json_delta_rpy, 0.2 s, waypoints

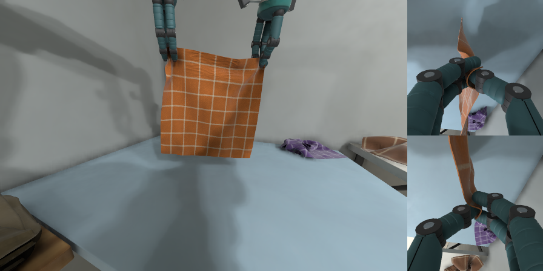R 578 -196 287, 26 1 -97, 97 0 26, 0, tips 0 -2 145, 12 5 147, -12 3 147. L 578 43 297, 25 -1 -97, 97 3 25, 0, tips 0 -3 143, 12 -2 146, -12 -5 147. Base. Head -5 15. Camera 195 -8 189, 96 -8 -26, -9 -100 0

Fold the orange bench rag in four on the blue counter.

{"right": {"position": {"x": 0.0, "y": -2.2, "z": 1.7}, "rotation": {"roll": -0.9, "pitch": -0.2, "yaw": -0.3}, "thumb": {"thumb_x": 0.0, "thumb_y": 27.4, "thumb_z": -18.6}, "index": {"index_x": 0.0, "index_y": -23.5, "index_z": -13.6}, "middle": {"middle_x": 0.0, "middle_y": -23.6, "middle_z": -13.7}}, "left": {"position": {"x": -0.4, "y": 0.3, "z": -2.0}, "rotation": {"roll": 0.4, "pitch": -0.1, "yaw": -1.3}, "thumb": {"thumb_x": 0.0, "thumb_y": -23.3, "thumb_z": -16.9}, "index": {"index_x": 0.0, "index_y": 20.5, "index_z": -11.8}, "middle": {"middle_x": 0.0, "middle_y": 23.8, "middle_z": -13.6}}}
